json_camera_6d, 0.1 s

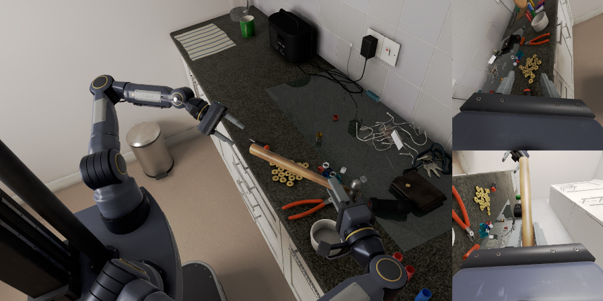R 258 88 743, -19 -69 70, -17 -68 -72, 24. L 32 -53 1026, 81 57 -12, -52 80 30, 55. Camera 844, -17 -68 -72
{"right": {"position": [0.258, 0.088, 0.743], "rotation": [-0.968, 0.250, -0.012, -0.165, -0.676, -0.718], "gripper": 0.024}, "left": {"position": [0.032, -0.053, 1.026], "rotation": [-0.262, 0.181, -0.948, -0.519, 0.802, 0.296], "gripper": 0.055}}

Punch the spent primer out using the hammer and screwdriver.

{"right": {"position": [0.258, 0.087, 0.743], "rotation": [-0.968, 0.250, -0.011, -0.166, -0.674, -0.720], "gripper": 0.000}, "left": {"position": [0.022, -0.047, 1.000], "rotation": [-0.373, 0.265, -0.889, -0.410, 0.812, 0.414], "gripper": 0.055}}
